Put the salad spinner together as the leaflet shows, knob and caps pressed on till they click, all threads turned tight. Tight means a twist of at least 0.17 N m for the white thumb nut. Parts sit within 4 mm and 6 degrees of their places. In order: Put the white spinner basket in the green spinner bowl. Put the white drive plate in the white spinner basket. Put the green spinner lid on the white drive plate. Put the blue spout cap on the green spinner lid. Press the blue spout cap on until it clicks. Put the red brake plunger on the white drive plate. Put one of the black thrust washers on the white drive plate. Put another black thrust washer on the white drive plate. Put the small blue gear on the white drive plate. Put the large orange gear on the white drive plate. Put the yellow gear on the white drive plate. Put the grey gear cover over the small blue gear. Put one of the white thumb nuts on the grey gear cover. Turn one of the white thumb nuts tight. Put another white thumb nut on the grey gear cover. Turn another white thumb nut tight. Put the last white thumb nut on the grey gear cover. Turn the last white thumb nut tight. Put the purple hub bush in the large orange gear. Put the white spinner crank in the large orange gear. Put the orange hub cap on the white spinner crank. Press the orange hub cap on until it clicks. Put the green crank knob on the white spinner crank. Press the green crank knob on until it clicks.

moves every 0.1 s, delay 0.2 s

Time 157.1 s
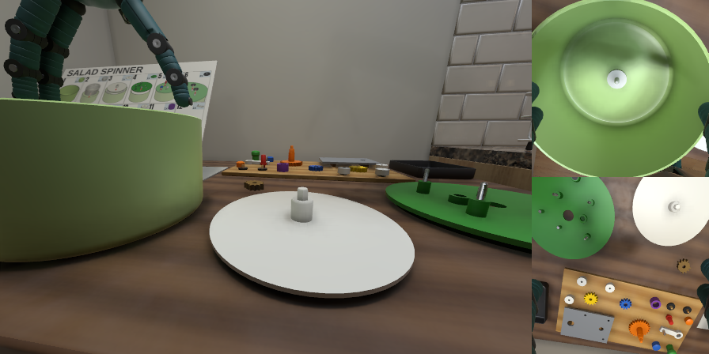C513 R538455307500600500401500489126t500425646i512574647m488574647e603419280 L457487303500600499599500511126t500575645i512426647m488426647e389440275 E493513

hold
R500497499e500502504 L500497500
R500490499e500504509 L500490499e501502503
R500482499501500500500e499500511 L500482499501500500500e501501504
R500476499501500500500e497494510 L500476500e503493502
R500471498e495490508 L500470500501500500500e504486500
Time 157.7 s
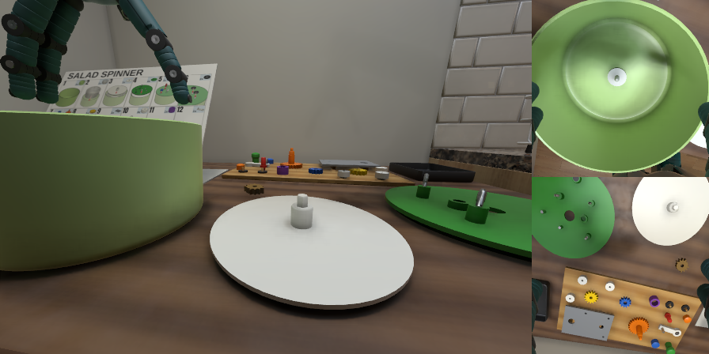C513 R538454306500600501401500489126t500425646i512574647m488574647e603425282 L457486302500600500599500511126t500575645i512426647m488426647e389445275 E493513

R500475498501500500500e496488505 L500474499e504485499
R500477499e497485501 L500477499e503483496
R500477499e497483499 L500478500501500501500e504481494
R500477499e496483498 L500477500e504480493
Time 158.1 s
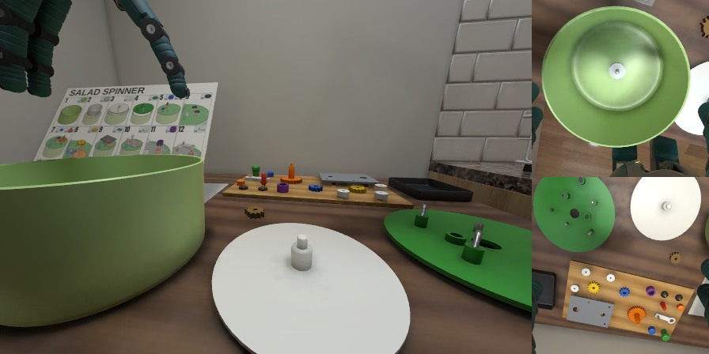C513 R538454304500600503401500490126t500425646i512574647m488574647e601431283 L457486300500600501599500511126t500575645i512426647m488426647e391450273 E493513

R500478500e496484497 L500477499500500500500e504479491
R500481501e496486496 L500481500e504481490
R499486502e496487494 L500486501499500500500e505486490
R499493503499500500500e497486490 L500493501e506489489
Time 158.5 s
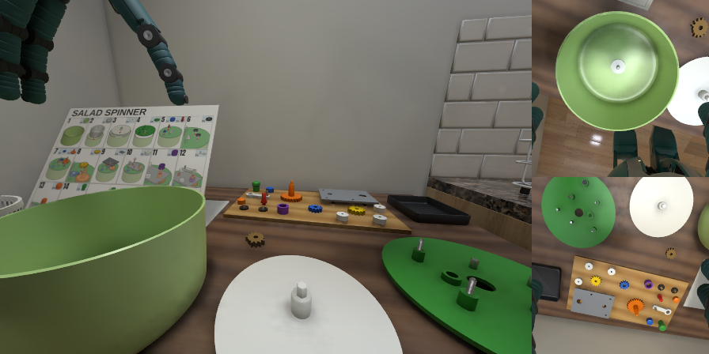C513 R538457303500600502401500490126t500425646i512574647m488574647e599435280 L457488299500600501599500511126t500575645i512426647m488426647e393452268 E493513

R500501504498500500500 L500502502498500500500e504498494
R500505504 Le502505500
L499505501
L500496501
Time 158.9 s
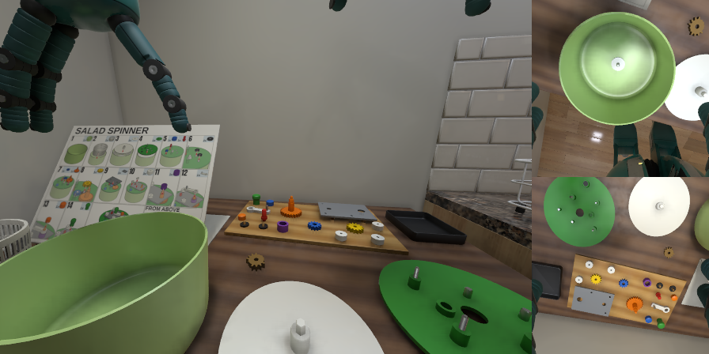C513 R538465304500600499401500490126t500425646i512574647m488574647e598440278 L457496299500600498599501511126t500575645i512426647m488426647e395459265 E493513

hold
R501498497500500500500 L499498499t500497500i500503500m500503500
R509501494e510498493 L488502501t500489500i500511500m500511500e490493490
R520503490e521499486 L474507502t500492503i500506502m500506502e480487480
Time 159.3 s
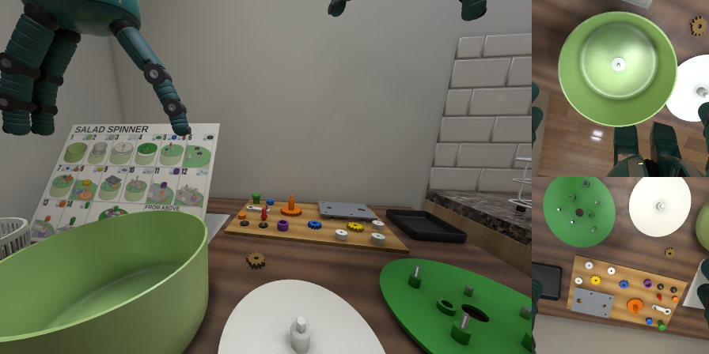C513 R539464303500600500401500490126t500425646i512574647m488574647e599439278 L457496299500600499599500511126t500573646i512428647m488428647e395458265 E493513

R531503483e530502479 L460510503t500500499i500501500m500501500e473489473
R538505479e536505473 L451514503t500499499i500503499m500503499e470499470
R542506477 L448515503t500499499i500502499m500502499
R542507477 L447515504501500500500t500497499i500503499m500503499
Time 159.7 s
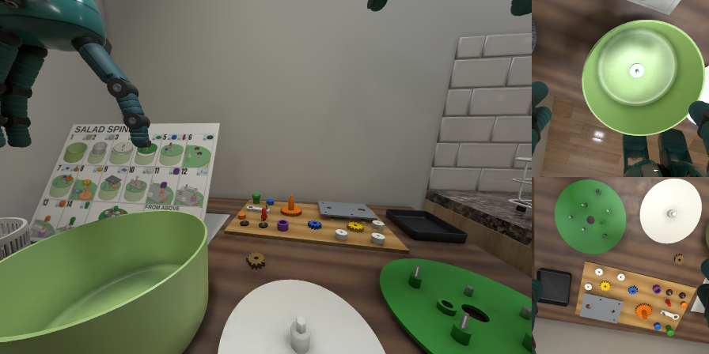C513 R551466297500600500401500490126t500425646i512574647m488574647e611440269 L441500300500600499599500511118t500568646i512434647m488434647e384455255 E493513

R542506478 L447515505t500493501i500505501m500505501
R542506478 L447515505t500481502i500514502m500514502
R543506477 L448515505t500499500i500502500m500502500
R543507477 L448515504t500505499i500496499m500496499
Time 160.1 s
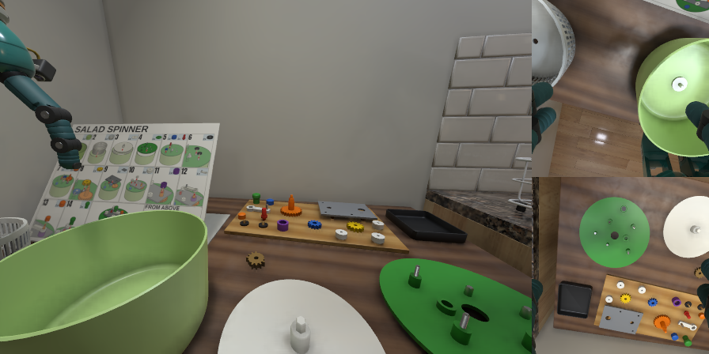C513 R569469287500600500401500490126t500425646i512574647m488574647e626443251 L418507303500600500599500511101t500559647i512441648m488441648e374458242 E493513

R542508478500500500500 L448516504
R541509479 L448518504t500504499
R539513479 L451522504501500500500
R536517481 L455526504
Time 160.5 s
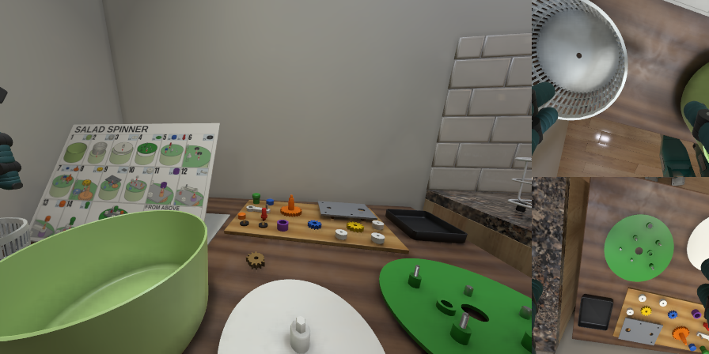C513 R588473276500600500401500490126t500425646i512574647m488574647e635444227 L394515305501600500599500511109t500564646i512438647m488438647e369461234 E493513

R526518487e502502462 L468527503
R514517493 L485524502
R506511497 L495515501
R502504499
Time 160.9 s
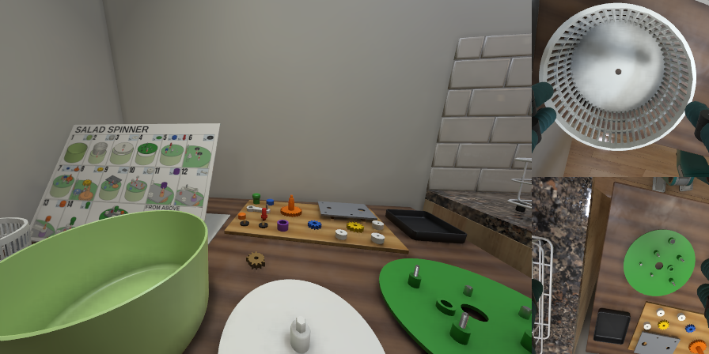C513 R600481270500600500401500489126t500425646i512574647m488574647e636444209 L380527306501600500599499511110t500564646i512437647m488437647e368465232 E493513

hold
hold
L503507498
L504514496500500501500
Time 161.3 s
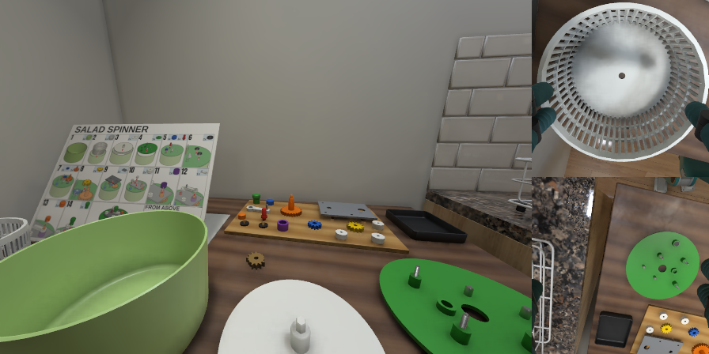C513 R600481270500600500401500489126t500425646i512574647m488574647e636444208 L380528306501600501599499511110t500564646i512437647m488437647e368465232 E493513

L503517496
L501517499
L500519500
L500519500
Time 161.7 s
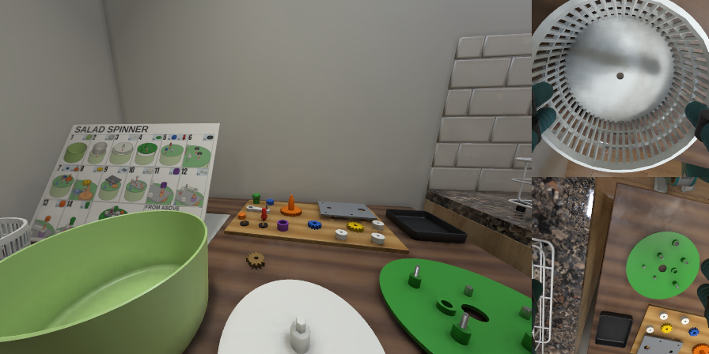C513 R600481270500600500401500489126t500425646i512574647m488574647e636444208 L381535304500600500599500511110t500564646i512437647m488437647e367467231 E493513

L500517500
L500514500t500504500i500496500m500496500
L500508500t500508501i500490500m500490500
Lt500508500
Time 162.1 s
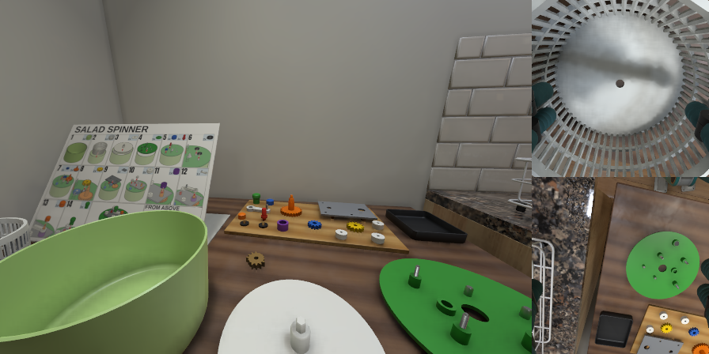C513 R600481270500600500401500489126t500425646i512574647m488574647e636444208 L381542304500600500599500511112t500565646i512436647m488436647e367470232 E493513

Lt500506500
Lt500506498i500497499m500497499
Lm500496499
Lt500507497i500496498m500495498
Lt500508497
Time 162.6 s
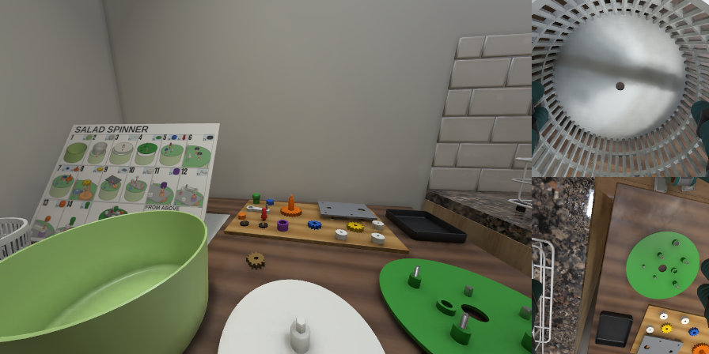C513 R600481270500600500401500489126t500425646i512574647m488574647e636444208 L381543304500600500599500511123t500570647i512430647m488430648e367471232 E493513

Li500495499m500494498
Lt500509497i500494499m500493498
Lt500510496i500493498m500492497
Lm500492497 E502501
Lt500511495i500492496m500491496 E518510
Lt500512495 E545525
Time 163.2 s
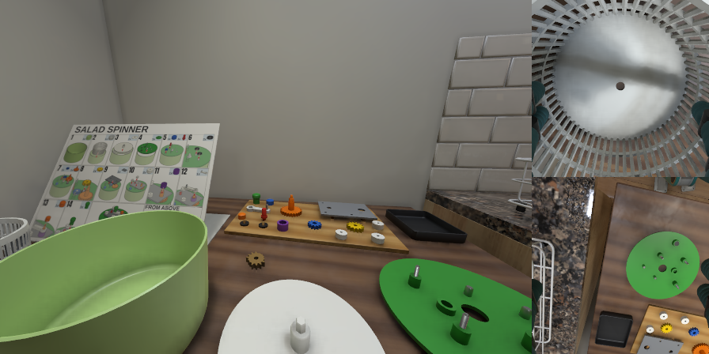C513 R600481270500600500401500490126t500425646i512574647m488574647e636444208 L381543305500600500599500511123t500570647i512430648m488430648e367471232 E494513

Lt500513495i500491497m500490496 E569538
Lt500513494i500490496m500489495 E576541
Lt500514494m500488495 E559532
Li500489495
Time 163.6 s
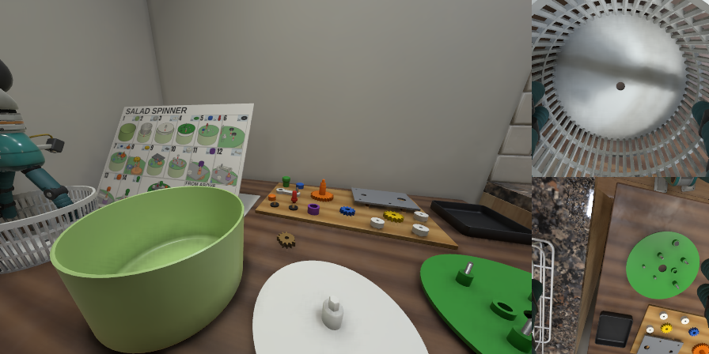C520 R607478245500600500401500513126t500425646i512574647m488574647e628441177 L403540330500600500599500487123t500570647i512430648m488430648e373467263 E507520

Lm500487495
Li500488495
Lm500486494
Li500487495
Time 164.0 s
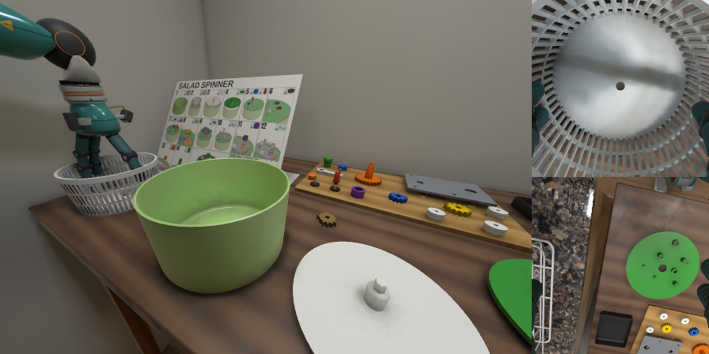C524 R609477232500600500403500525126t500425646i512574647m488574647e621439162 L416538341500600500597500476123t500570647i512430648m488430648e378466278 E514524

Li500487494m500485493
hold
L500492500i500486494m500484493
L500480500t500515493i500486494
L505466496t500516493i500486494m500484493
L512458489
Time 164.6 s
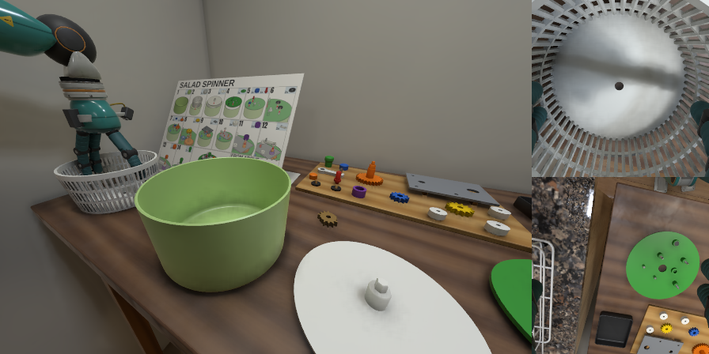C524 R609477232500600500403500525126t500425646i512574647m488574647e621439162 L416534341500600500597500476123t500568647i512428647m488428647e378464278 E514524

L519457483i500487494m500485493
L524461478t500518492m500484492
L528466474
L531470472t500519492i500486493
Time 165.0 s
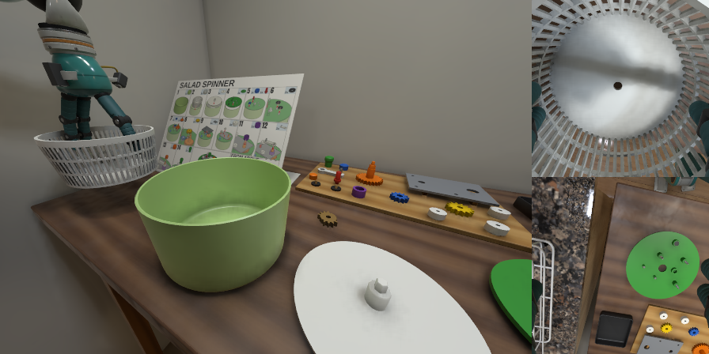C524 R609477232500600500403500525126t500425646i512574647m488574647e621439162 L424516334500600501597500476123t500568647i512428647m488428647e377458276 E514524

L533473472e505488503
L536476472
L539480473t500519491m500483492
L542483475
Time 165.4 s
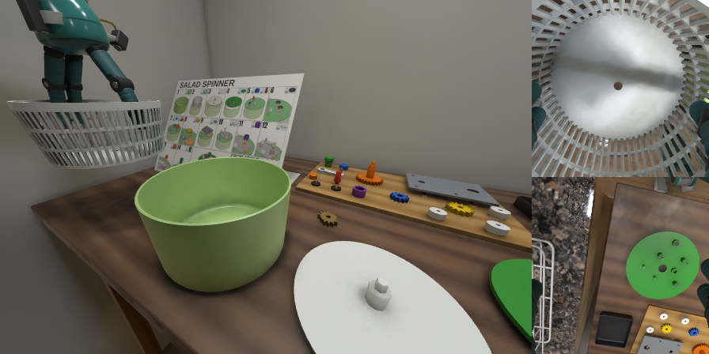C524 R609477232500600500403500525126t500425646i512574647m488574647e621439162 L438504322499600501597501476123t500568647i512428647m488428647e379453277 E514524

L545487478t500520491
L547491481
L549496484499501499500
L550500486i500485494m500482492e537499525
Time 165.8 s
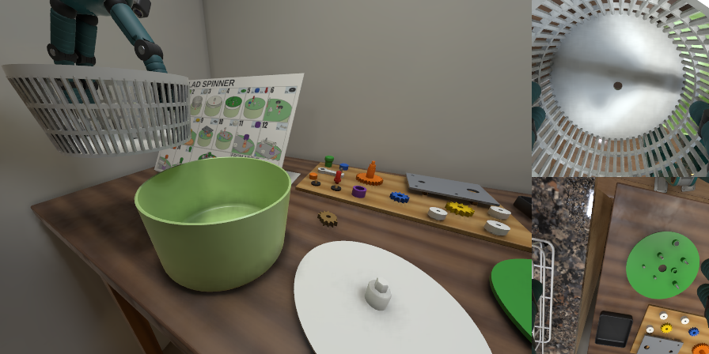C524 R609476232500600500403500525126t500425646i512574647m488574647e621439162 L460498311499600501597501475123t500568647i512428647m488428647e389452286 E514524

L549506488t500521491
L547513489i500485493m500482491
L535518492
L518520496t500522490
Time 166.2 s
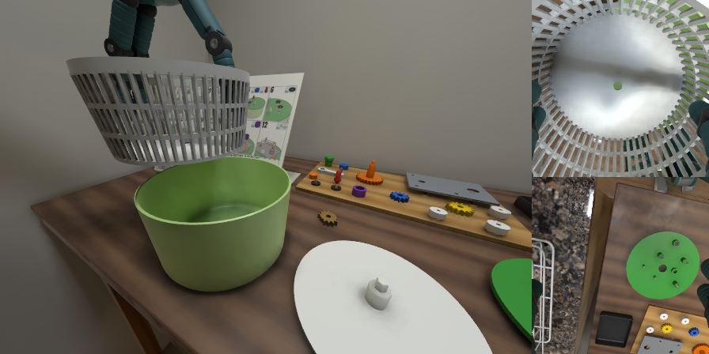C524 R609476232500600500403500525126t500425646i512574647m488574647e621439162 L479501306500600500597500475123t500568647i512428648m488428648e406453296 E514524

L506516499m500481490
L501507499t500522490
Lt500522489i500483492m500480490
Lm500480490
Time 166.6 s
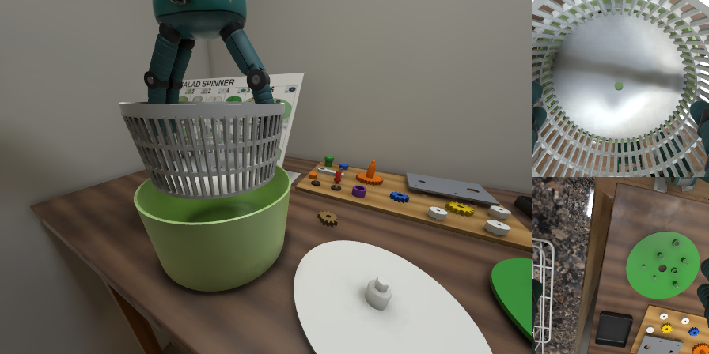C524 R609476232500600500403500525126t500425646i512574647m488574647e621439162 L484507305500600500597500475123t500569647i512428647m488429647e410457299 E514524

L500500500t500523489
L499505502t500524488i500483491m500479489
L499513504
L499519504i500482491
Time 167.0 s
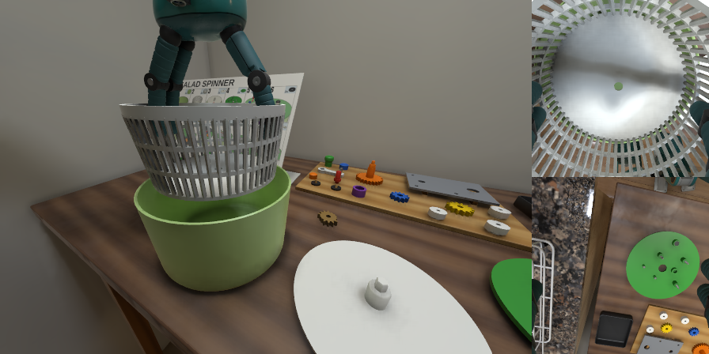C524 R609476232500600500403500525126t500425646i512574647m488574647e621439162 L484509305500600500597500475123t500569647i512428647m488429647e410457299 E514524

L500521502t500525488
L500522500
L500522500m500479490
L500522500m500478489
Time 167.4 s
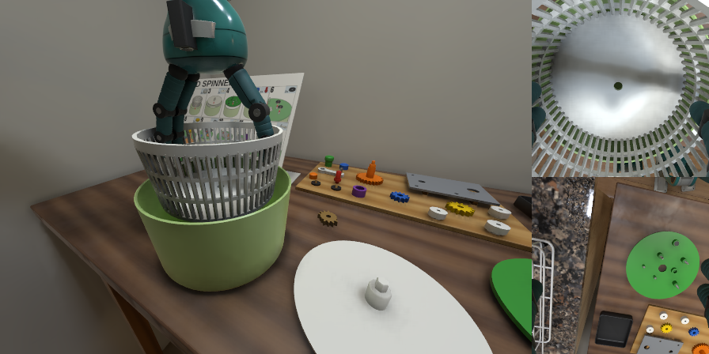C524 R609476232500600500403500525126t500425646i512574647m488574647e621439162 L484517306500600500597500475123t500568647i512428647m488428647e409462299 E514524

L500522500t500526487i500482491
L500521500
L500519500
L500512500t500527486i500481491m500477488
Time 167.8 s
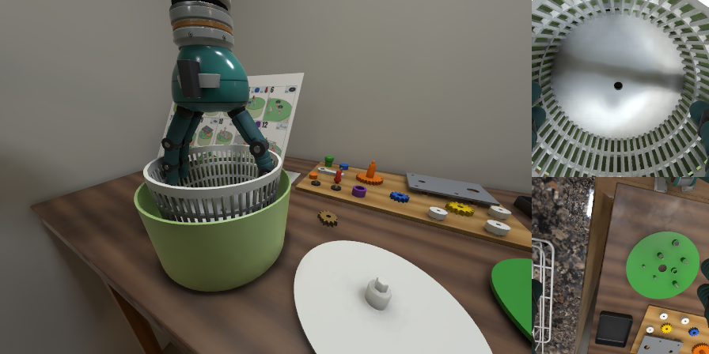C524 R609476232500600500403500525126t500425646i512574647m488574647e621439162 L484527306500600500597500475123t500568647i512428647m488428647e409467299 E514524

L500505500
Lt500528486
hold
Lt500528485
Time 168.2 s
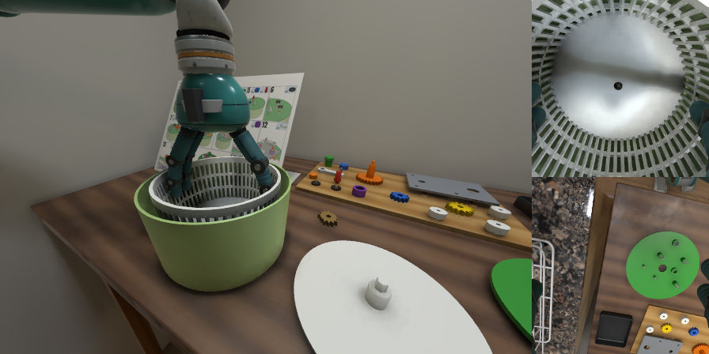C524 R609476232500600500403500525126t500425646i512574647m488574647e621439162 L484530306500600500597500475123t500568648i512428647m488428647e409469299 E514524

Lt500529485m500476488
L500500499t500529484i500480491
L500501499t500530483m500476487
L500502500t500530483i500480490m500475486
L500502501t500531483i500479488
L499502500m500474486
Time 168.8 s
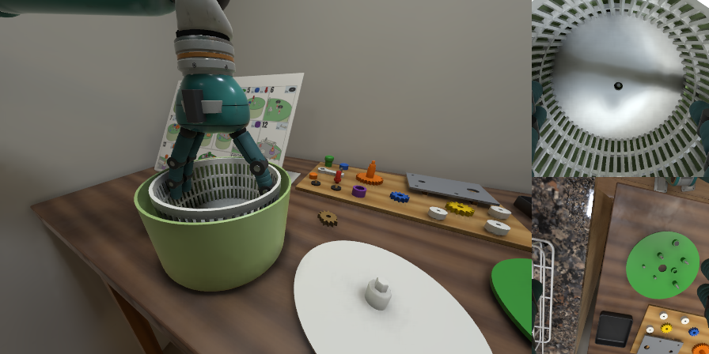C524 R609476232500600500403500525126t500425646i512574647m488574647e621439162 L484531305500600500597500475123t500569647i512429649m488429648e409470299 E514524

Lt500530484
L500501499i500477488m500473485
L501502499i500477488
L501502500i500477487m500472484
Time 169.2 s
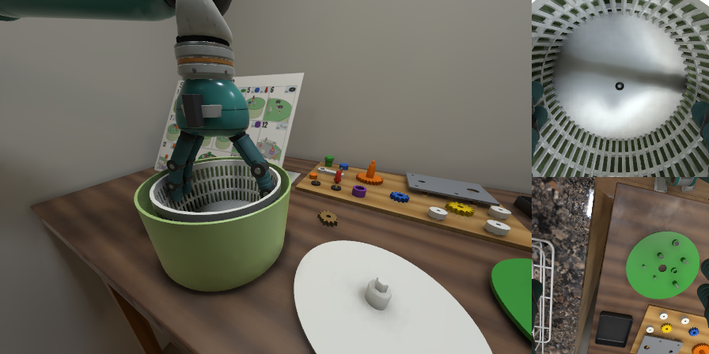C524 R609476232500600500403500525126t500425646i512574647m488574647e621439162 L484532305500600500597500475123t500570646i512429648m488430648e409470299 E514524

L501502501t500531483i500476487
Lm500471484
L500502501t500532482m500471484
L499506500t500533481i500476488
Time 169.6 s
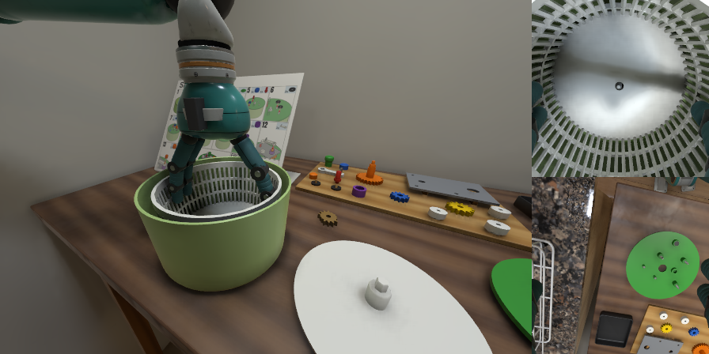C524 R609476232500600500403500525126t500425646i512574647m488574647e621439162 L484533305500600500597500475123t500569648i512428647m488429647e409471299 E514524

L499508500t500534480i500476487m500471483
Lt500535479
Lt500536478
hold
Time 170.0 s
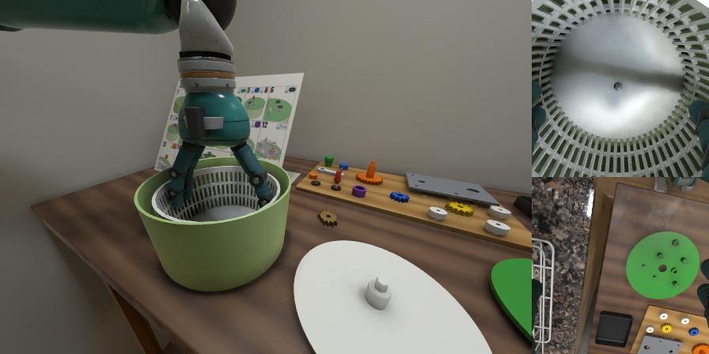C524 R609476232500600500403500525126t500425646i512574647m488574647e621439162 L484535306500600500597500475123t500568648i512428647m488428647e409472299 E514524

Lt500537477
R497502502t500506500i500494500m500494500 Lt500514493i500495497m500491495
R487508508t500512500i500488500m500488500 Lt500504497i500502499m500500498
R476515514t500511500i500489500m500489500 L501497500t500500498i500504500m500502499
R467521519t500509499i500490499m500490499 L501486500t500497499i500505500m500504499
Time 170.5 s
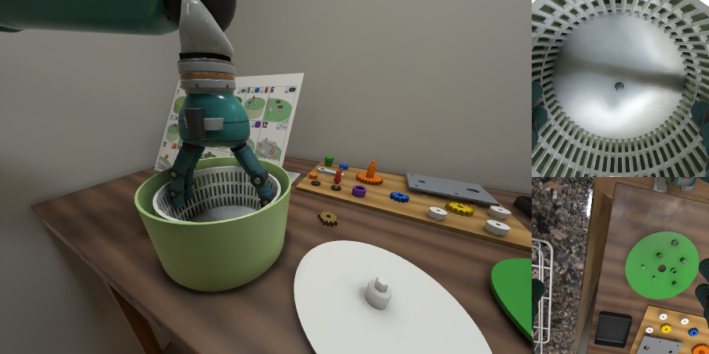C524 R606478234500600500403500525119t500431646i512567647m488567647e622439164 L484535306500600500597500475123t500570646i512430646m488430647e409472299 E514524

R461524523t500507500i500489500m500489500 L500473500t500496500i500505500m500506500e500482499
R459525524t500506500i500489500m500489500 L499467499t500499501i500502501m500502501
R459525524500499501500t500506500i500488500m500488500 L499464499t500495501i500504501m500504501
R459526524t500507500i500489500m500489500 L496464498t500498500i500501500m500501500
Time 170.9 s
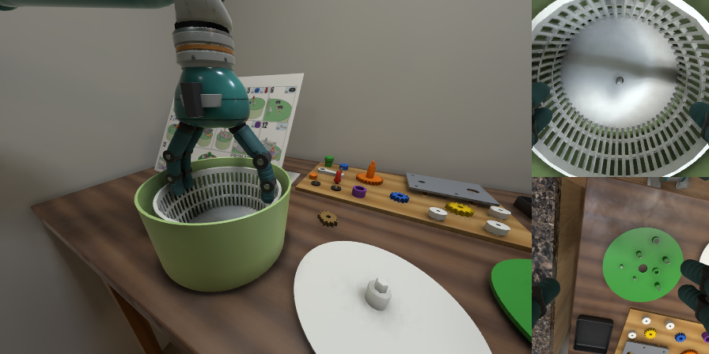C524 R590489244501600500403501525094t500442646i512553647m488553647e627440180 L484525306500600500597500475115t500567645i512435646m488435646e409466299 E514524

R459525524t500507500i500489500m500489500 L489462497t500498500i500503500m500503500
R458525523t500508500i500488500m500488500 L475464492t500502500i500499500m500499500
R458525524t500509500i500488500m500488500e492512562 L463466489t500501500i500499500m500499500
R458525524500499500500t500509500i500488500m500488500 L456470487
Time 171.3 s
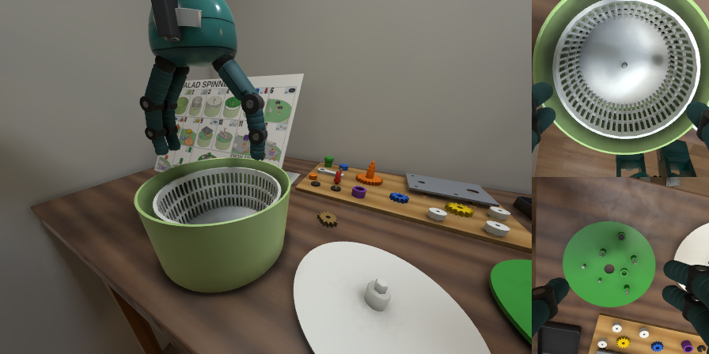C524 R570502256500600500403500524069t500452646i512538647m488538647e629446207 L476507303500600500597500475112t500566646i512436647m488436647e404458296 E514524

R459525524t500509500i500488500m500488500 L454473486
R459525524t500510500i500493500m500493500 L453476486
R459525524t500512500i500494500m500494500 L453476485500500501500
R460526523501499500500t500512500i500496500m500496500 L453477485
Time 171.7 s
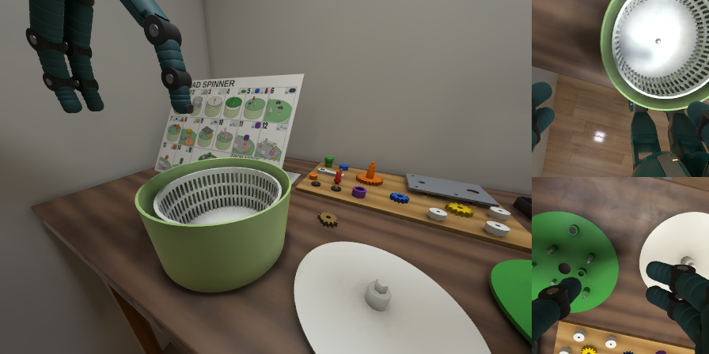C524 R554511266500600499403501523048t500461646i512526647m488526647e621453234 L458496298501600500597499475113t500565646i512436647m488436647e385450282 E514524

R461528522t500506500i500498500m500498500 L453477486
R464532521t500509498i500491498m500491498e470520535 L452477486
R470534518t500505500i500499500m500499500e474520527 L452476485
R481530511t500508498i500495499m500495499e484518515 L453477485
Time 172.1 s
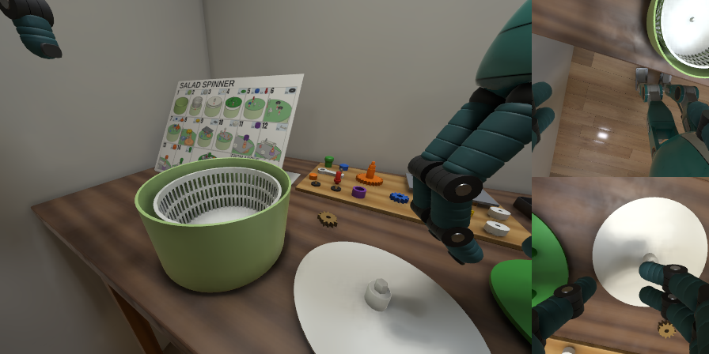C524 R537524276501600500403501522032t500473646i512522647m488522647e607462253 L437486292500600501597500475113t500565646i512436647m488436647e370443261 E514524

R492522504t500501501i500503501m500503501 L453478485
R498512501t500499500 L452481485e490492445
L455488486e494497452
Rt500499500 L467500491
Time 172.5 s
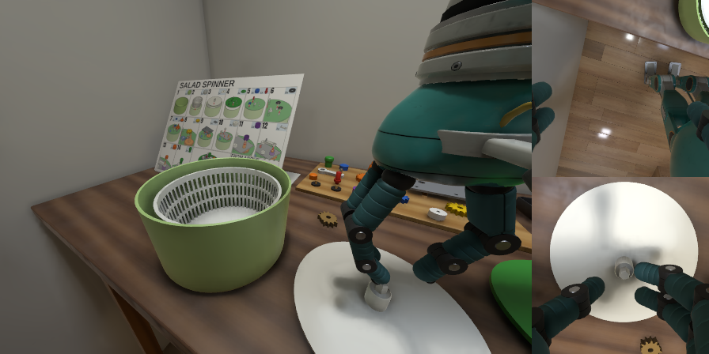C524 R532534279501600500403501522028t500477645i512521647m488521647e602468258 L413476285501600501597500475113t500565646i512436647m488436647e363438235 E514524

Ri500501500m500501500 L479508495
L491507498
hold
hold
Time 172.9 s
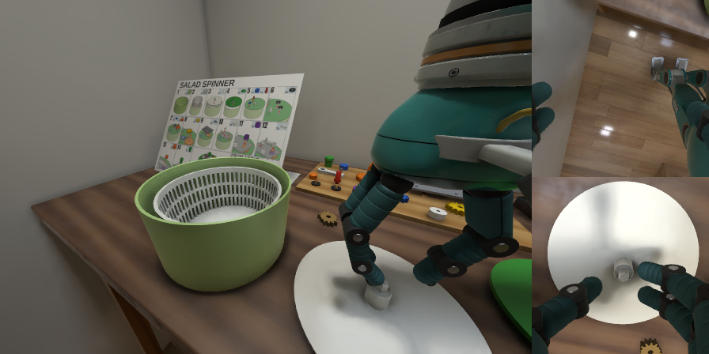C524 R532534279501600500403500522029t500476645i512522647m488522647e602468258 L406477282500600501597500475113t500565646i512436647m488436647e362437224 E514524

L500500500
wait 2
R500506503500500501500
R500513505
R499517503
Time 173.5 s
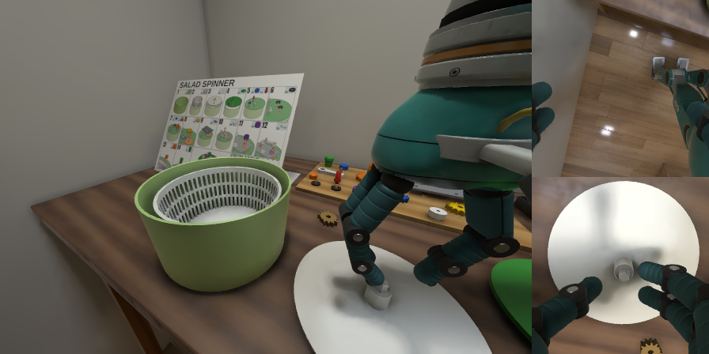C524 R532535280500600500402500522029t500476645i512523647m488523647e602468258 L406477282500600501597500475113t500565646i512436647m488436647e362437224 E514524

R499517501
R500517500
R500514500
R500508500
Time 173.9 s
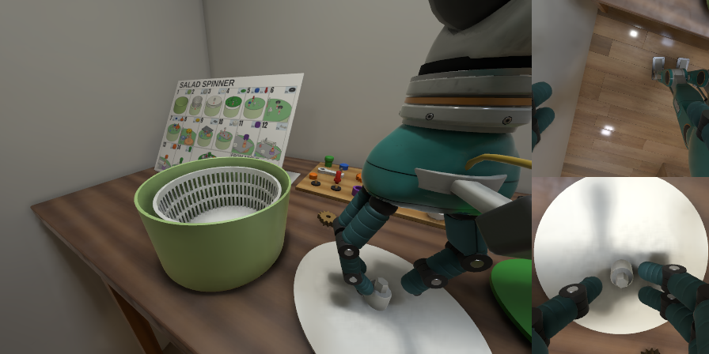C524 R531542280500600500402500522029t500476645i512523647m488523647e601473258 L406477282500600500597500475113t500565646i512436647m488436647e362437224 E514524

R500503500
hold
Rt500504500i500495500m500495500
Rt500510500i500494500m500494500
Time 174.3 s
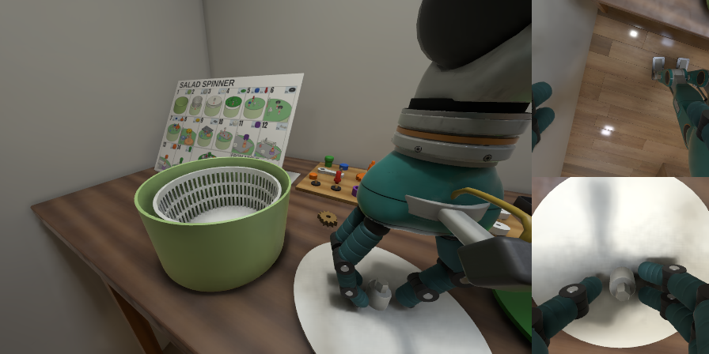C524 R531545280500600500402500522029t500476645i512523647m488523647e601475258 L406477282500600501597500475113t500565646i512436647m488436647e362437224 E514524

Rt500507501i500494500m500494500
Rt500505500i500494500m500494500
Ri500497499m500497499
Rt500507497i500494498m500494498
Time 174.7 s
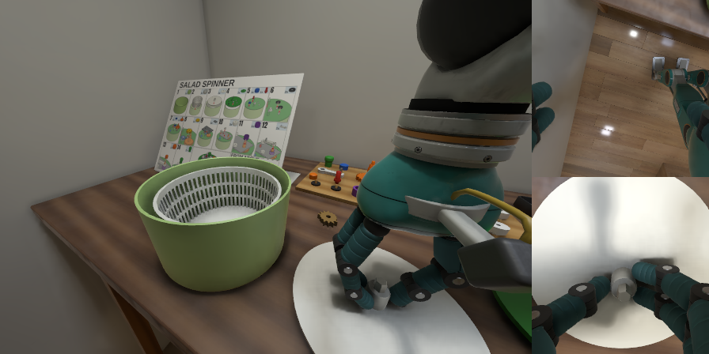C524 R531545280500600500402500522015t500484646i512516647m488516647e601475258 L406477282500600501597500475113t500565646i512436647m488436647e362437224 E514524

Rt500511495i500492496m500491496
Rt500512495i500492497m500491497
Rt500512495i500492497m500490496
Rt500513495i500491497
Rm500490496
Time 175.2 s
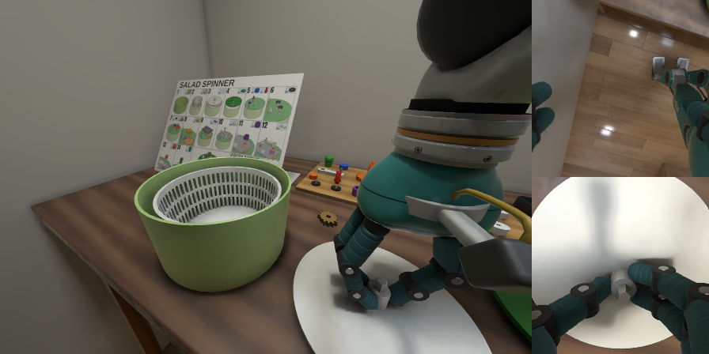C524 R531545280500600500402500522012t500486645i512514646m488515646e601475258 L406477282500600501597500475113t500565646i512436647m488436647e362437224 E514524

hold
Rt500513494i500490496m500489496
R500498500
R500487500
R500474500
R500462500
R500453500499499500500
